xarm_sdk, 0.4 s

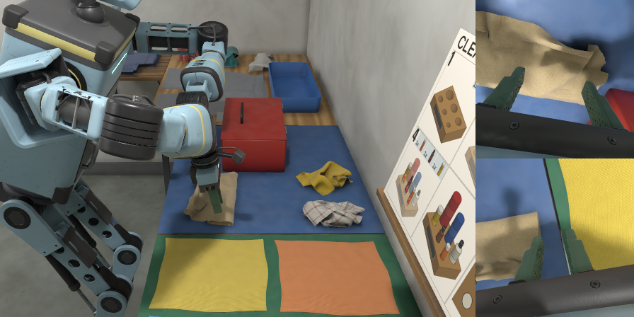R 419 -222 92, 20 0 -98, 0 -100 0, 30. L 377 -24 74, 15 -2 -99, 6 100 -1, 77. Base. Camera 473 -1208 769, 0 87 -48, 100 0 0
right.set_servo_cartesian([418.7, -221.7, 92.3, 179.8, -11.4, -0.1])
right.set_gripper_position(234)
left.set_servo_cartesian([376.9, -23.8, 73.6, -179.5, 8.6, 176.8])
left.set_gripper_position(594)
base.move(0.0, 0.0, 0.0)

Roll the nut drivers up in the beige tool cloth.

right.set_servo_cartesian([450.5, -244.2, 100.2, 179.5, -10.5, 0.7])
left.set_servo_cartesian([387.4, -42.8, 71.0, -179.7, 0.7, 176.8])
left.set_gripper_position(656)
base.move(0.1, 0.1, 0.0)
